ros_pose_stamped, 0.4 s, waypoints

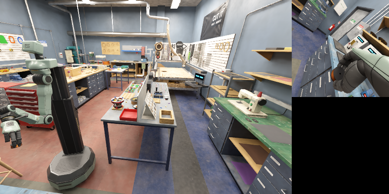R 568 -2 1069, 31 0 -95, 73 64 24, 47, tips 19 23 149, 31 89 150, 8 90 150, -14 52 68. Base. Camera 1375 755 1710, -90 20 -38, 20 98 3
pose: {position: {x: 0.5676, y: -0.0019, z: 1.0688}, orientation: {x: 0.419, y: 0.894, z: 0.067, w: 0.141}}
gripper: {position: 0.0471}
thumb: {thumb_x: 0.0193, thumb_y: 0.0228, thumb_z: 0.1486}
index: {index_x: 0.0308, index_y: 0.0885, index_z: 0.1502}
middle: {middle_x: 0.0077, middle_y: 0.0896, middle_z: 0.1498}
ring: {ring_x: -0.0136, ring_y: 0.0522, ring_z: 0.0676}
base: {forward: 0.0000, left: 0.0000, turn_left: 0.000}

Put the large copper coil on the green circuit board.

pose: {position: {x: 0.5675, y: -0.0016, z: 1.0694}, orientation: {x: 0.419, y: 0.894, z: 0.066, w: 0.142}}
gripper: {position: 0.0323}
thumb: {thumb_x: 0.0209, thumb_y: 0.0428, thumb_z: 0.1446}
index: {index_x: 0.0298, index_y: 0.0778, index_z: 0.1479}
middle: {middle_x: 0.0077, middle_y: 0.0798, middle_z: 0.1471}
ring: {ring_x: -0.0135, ring_y: 0.0523, ring_z: 0.0676}
base: {forward: -0.0655, left: 0.0045, turn_left: -0.142}
